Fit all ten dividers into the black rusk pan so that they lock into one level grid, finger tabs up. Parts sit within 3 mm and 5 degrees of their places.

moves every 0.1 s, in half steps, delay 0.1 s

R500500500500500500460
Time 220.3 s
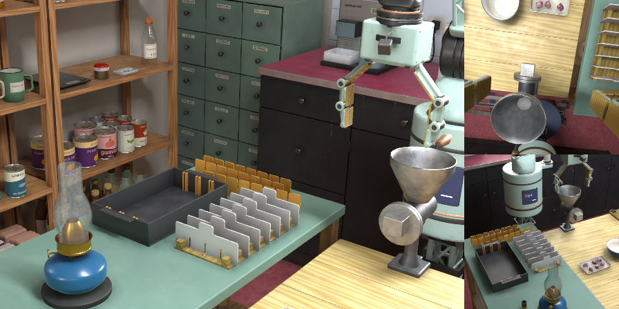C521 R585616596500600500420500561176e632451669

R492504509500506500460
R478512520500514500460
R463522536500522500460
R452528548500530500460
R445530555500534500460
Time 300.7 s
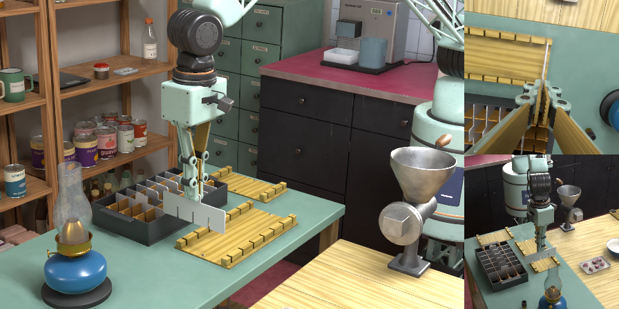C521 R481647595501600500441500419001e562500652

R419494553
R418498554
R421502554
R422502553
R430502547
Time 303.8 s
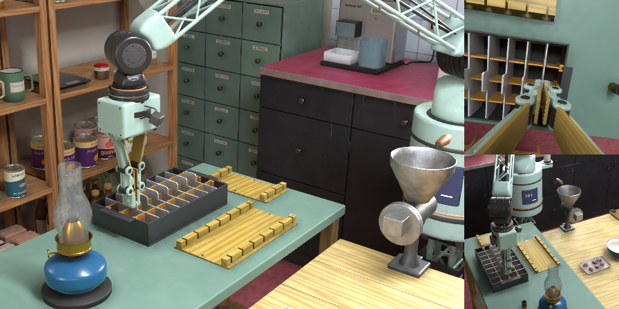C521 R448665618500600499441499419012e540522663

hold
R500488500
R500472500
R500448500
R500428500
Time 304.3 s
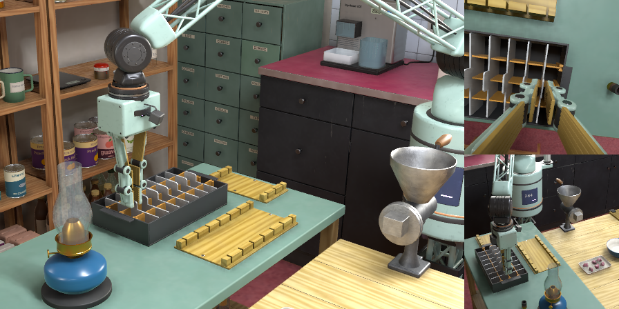C521 R448661618499600499441499419014e541518664

R500418500501500499536
R500414500
R500430500
R500448500
R500472500
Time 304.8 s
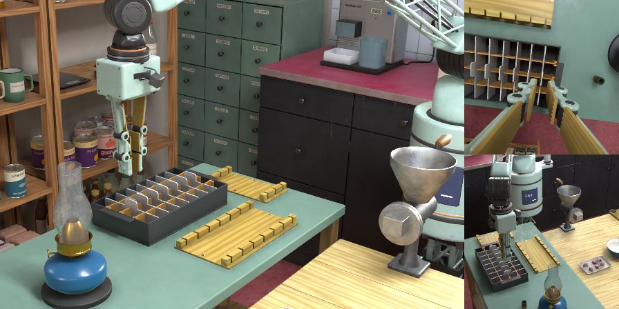C521 R448640618499600500441499419034e546510666

R500492500
hold
hold
R500500500
hold
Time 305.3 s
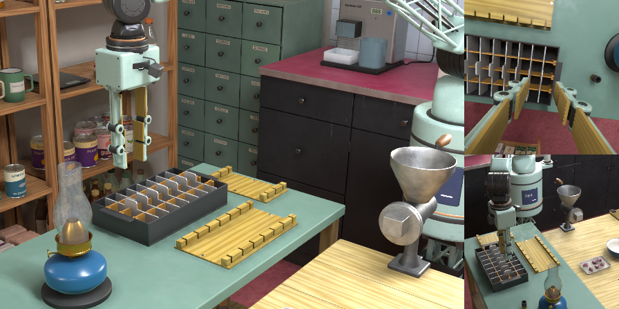C521 R448638618500600500441500419050e546510666

hold
hold
hold
hold
hold
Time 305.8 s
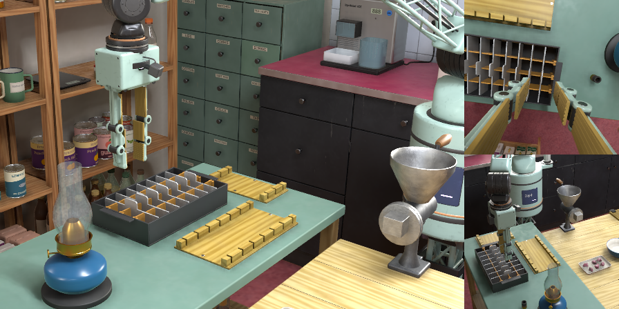C521 R448637618500600500441500419050e546510666

hold
hold
hold
hold
hold
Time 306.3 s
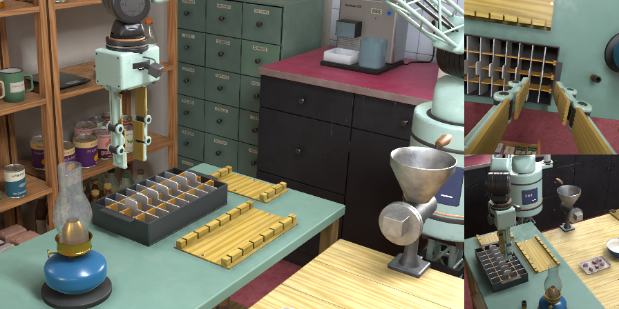C521 R448637618500600500441500419050e546510666

done
